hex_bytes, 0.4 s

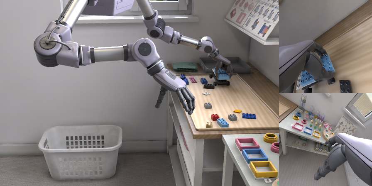R 114 477 1188, 0 100 0, 95 0 -31, 96, tips 15 -12 123, 26 105 124, 5 106 125, -16 106 122, -40 102 103. L 491 656 2112, 2 100 -2, -99 2 -11, 57, tips 14 -9 124, 24 -81 125, 5 -81 124, -12 -43 56, -28 -40 51. Base. Camera 732, 0 34 94, 100 1 0

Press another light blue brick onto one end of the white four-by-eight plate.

80080080080080080000080080080080080080080080080080080080080080080080380E8217F77F28028F78167FF80D800800800800800800800800800800800800800800800
